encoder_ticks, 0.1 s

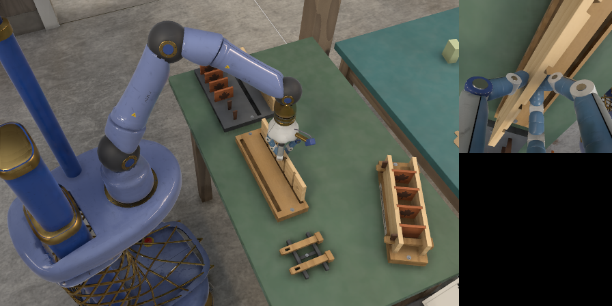R joints -5 30 -39 101 18 57 155, 470 -205 96, -3 -5 -100, -96 27 1, 6, tips 0 -17 145, 7 5 143, -6 5 143. Torso joints 506. Base. Camera -102 -747 1153, 34 48 -81, 81 -59 -1
1994,2387,1606,3194,2256,2692,3815,6,0,-17,145,7,5,143,-6,5,143,506,0,0,2048

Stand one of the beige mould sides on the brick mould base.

1994,2393,1607,3197,2257,2687,3815,8,0,10,127,0,-13,134,-2,-13,135,506,0,0,2048
